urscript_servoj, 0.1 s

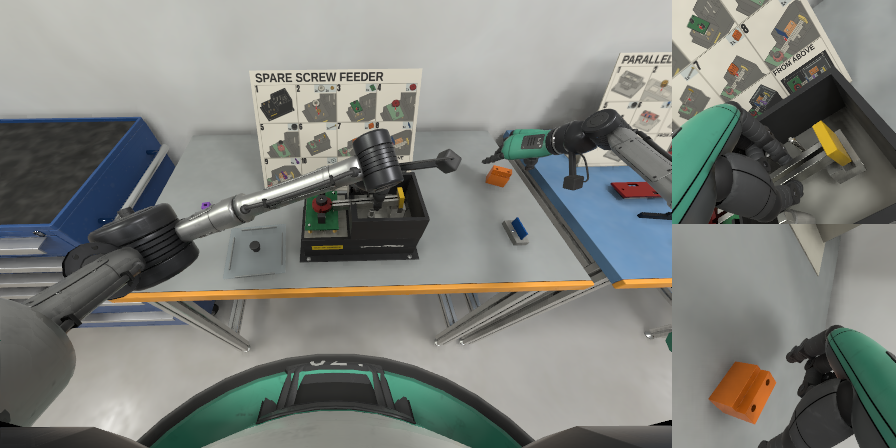R joints 55 54 -49 52 97 -51 -99, 624 -478 970, 47 -32 -82, 40 91 -12, 63, tips 15 -7 124, 15 100 126, 6 43 74, -10 40 66, -21 39 59. L joints 56 12 -70 104 22 -94 76, 444 -88 1019, 1 -10 -99, -100 -1 -1, 5, tips 15 -32 125, 16 -60 126, 6 -43 74, -10 -40 66, -22 -39 59. Torso joints 365. Base. Head 0 52. Camera 86 0 1414, 60 0 -80, 0 -100 0
servoj([0.9596, 0.9346, -0.8555, 0.9114, 1.6862, -0.8874, -1.7335]) # right
rq_move(86) # right
set_thumb([0.015, -0.007, 0.124]) # right
set_index([0.015, 0.100, 0.126]) # right
set_middle([0.006, 0.043, 0.074]) # right
set_ring([-0.010, 0.040, 0.066]) # right
set_little([-0.021, 0.039, 0.059]) # right
servoj([0.9833, 0.2136, -1.2266, 1.8164, 0.3799, -1.6373, 1.3346]) # left
rq_move(242) # left
set_thumb([0.015, -0.032, 0.125]) # left
set_index([0.016, -0.060, 0.126]) # left
set_middle([0.006, -0.043, 0.074]) # left
set_ring([-0.010, -0.040, 0.066]) # left
set_little([-0.022, -0.039, 0.059]) # left
set_torso([0.365])
set_base([0.000, 0.000, 0.0000])
set_head([-0.0014, 0.9072])

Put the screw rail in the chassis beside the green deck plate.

set_index([0.015, 0.099, 0.126]) # right
set_ring([-0.010, 0.040, 0.065]) # right
rq_move(255) # left
set_thumb([0.016, -0.040, 0.123]) # left
set_index([0.017, -0.051, 0.123]) # left
set_middle([0.006, -0.043, 0.071]) # left
set_ring([-0.010, -0.040, 0.063]) # left
set_little([-0.021, -0.040, 0.057]) # left
